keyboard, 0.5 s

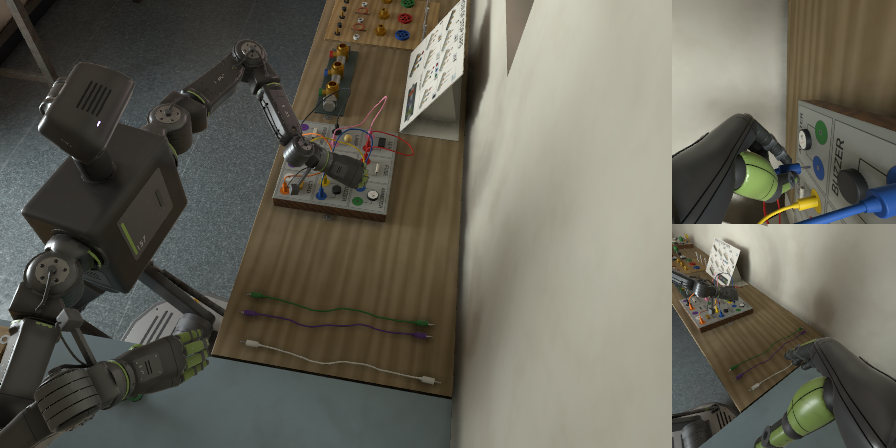R -270 869 363, -17 87 47, 94 -1 35, 96, tips 15 -12 123, 21 106 124, 4 106 125, -13 107 122, -28 104 102. L 98 1160 995, 50 70 52, -77 8 63, 2, tips 15 -34 125, 16 -58 126, 7 -44 64, -10 -42 57, -22 -41 52. Base. Camera 1247, 2 81 59, 100 -2 0

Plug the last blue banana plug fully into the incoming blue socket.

L> a4 f8 w1 l1 x1 thumb 0 2 1 middle 0 0 1 little 0 0 1
